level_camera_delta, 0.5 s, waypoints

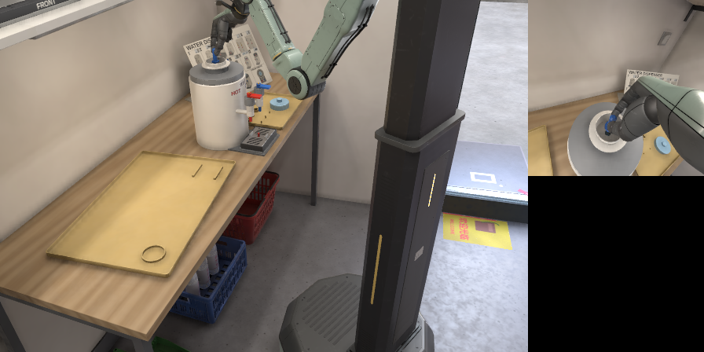R -192 522 1628, -34 93 -15, -40 0 92, 2, tips 19 42 148, 22 71 150, 8 54 76, -13 52 67. Base. Camera 1683, -2 55 83, 100 4 0

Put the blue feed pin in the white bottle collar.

R501511500500500500498t501511497i502490496m500500500r500500500 B500500500
